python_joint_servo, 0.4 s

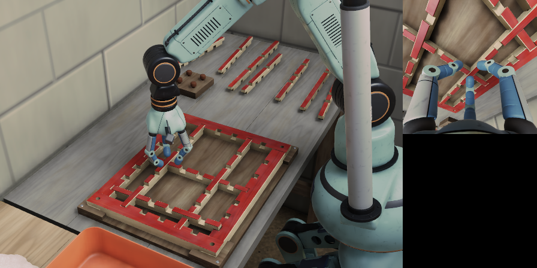R joints -40 17 105 -7 50 35, 337 293 82, -3 1 -100, 99 15 -3, 32, tips 0 -24 147, 20 13 147, -21 12 147. Torso joints 166. Base. Camera -245 1161 889, 40 -71 -58, -87 -49 0
arm.servo_j([-0.690, 0.298, 1.840, -0.127, 0.880, 0.613])
arm.gripper.move(0.032)
arm.move_thumb(0.000, -0.024, 0.147)
arm.move_index(0.020, 0.013, 0.147)
arm.move_middle(-0.021, 0.012, 0.147)
torso.move(0.166)
base.move(0.000, 0.000, 0.000)

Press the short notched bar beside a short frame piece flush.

arm.servo_j([-0.780, 0.284, 1.874, -0.154, 0.875, 0.405])
